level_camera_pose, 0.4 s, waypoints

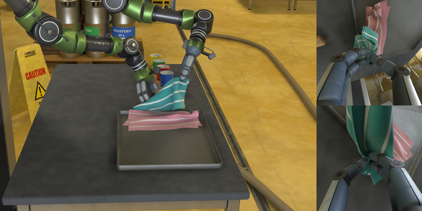R -15 699 1620, 22 75 -62, -61 -39 -69, 0, tips 0 -9 147, 12 6 148, -12 6 148. L 102 577 1588, -35 89 -30, -2 -33 -95, 0, tips 0 8 142, 12 -7 144, -12 -5 145. Base. Camera 729, 1 40 92, 100 -2 0
R496675655522575438439461431000t500500500i500500500m500500500 L525644647465589470498467405000t500500500i500500500m500500500 B500500500

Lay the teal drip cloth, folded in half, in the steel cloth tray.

R496671655522576439441461429000t500526485i500481490m500479489 L528644647468590470499468405000t500488494i500510495m500514493
